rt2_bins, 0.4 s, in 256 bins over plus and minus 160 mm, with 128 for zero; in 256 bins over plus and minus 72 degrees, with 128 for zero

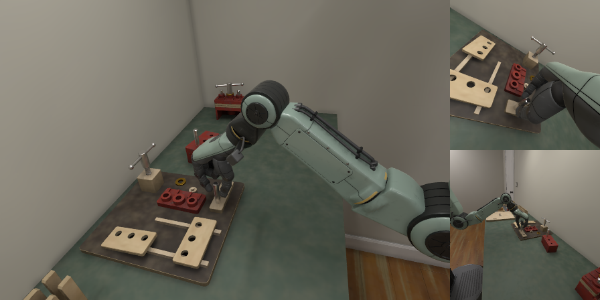R 604 -83 890, 0 0 -100, 97 -23 0, 10, tips 20 36 149, 21 77 150, 8 52 89, -13 49 79. Base. Camera 398 342 1302, 31 -78 -54, -94 -32 -9

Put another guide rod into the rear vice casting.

0 128 128 128 128 128 128 255 128 133 128 129 123 128 128 128 128 128 128 128 128 128 128
